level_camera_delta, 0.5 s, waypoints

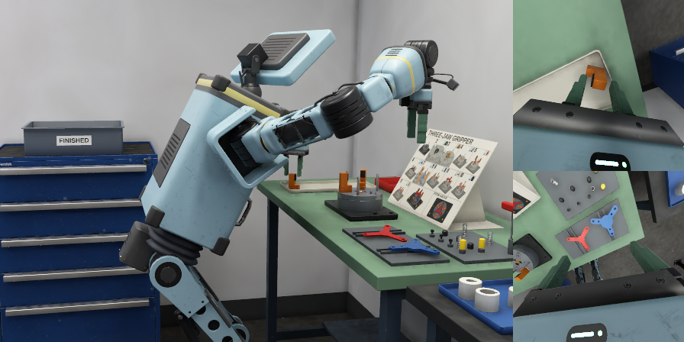R 415 178 1630, 1 100 0, -3 0 -100, 110. L 145 413 2422, -1 100 0, -91 -1 42, 42. Base. Camera 487, 0 17 99, 100 -1 0

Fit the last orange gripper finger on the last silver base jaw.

R500500500500499500500 L500514500 B501500500
